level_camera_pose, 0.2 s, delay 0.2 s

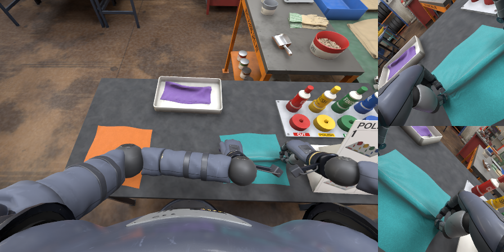R 364 616 212, 0 100 0, -11 0 99, 0, tips 15 40 123, 17 54 124, 7 45 63, -10 43 56, -22 42 51. L 161 616 213, 0 100 0, -12 0 -99, 0, tips 15 -39 123, 17 -54 124, 7 -45 63, -10 -43 56, -22 -42 51. Base. Head 0 60. Camera 1504, 0 87 50, 100 0 0
R591654303500600500489500599000t500500500i500500500m500500500r500500500l500500500 L540654303500600500488500401000t500500500i500500500m500500500r500500500l500500500 B500500500 E500500

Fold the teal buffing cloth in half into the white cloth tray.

R591653303t503524489i505477488m500499501l501499501 L540653303t503476489i504521489l501501501
